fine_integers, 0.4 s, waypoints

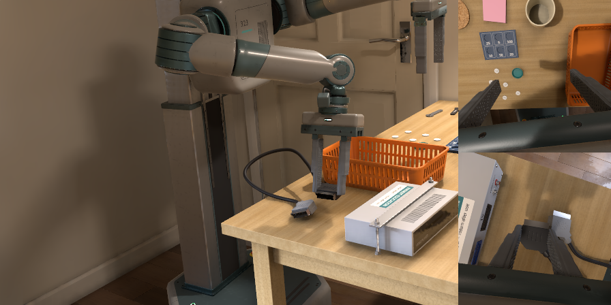R 583 -465 67, 1 -26 -97, -100 -5 0, 46. L 668 -22 259, 0 0 -100, 0 -100 0, 128. Camera 1199 -1677 594, -56 77 -30, 82 56 -10
58346,-46473,6666,21310,-20341,2802,4623,66850,-2207,25933,-31395,-4,38,12800

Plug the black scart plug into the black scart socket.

58953,-46458,6754,24942,-16312,3264,3646,66836,-2217,25937,-31401,-4,25,12800
